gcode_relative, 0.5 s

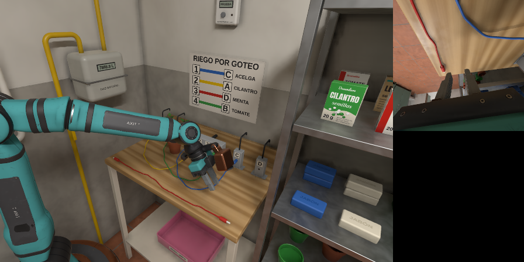R 564 -394 94, 12 -51 -85, 97 22 1, 30. Camera 23 -747 654, 69 56 -46, 64 -77 2

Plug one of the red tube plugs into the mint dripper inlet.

G91 G1 X-35.7 Y-47.3 Z-29.1 A-1.4 B-0.6 C-5.1 S29.7
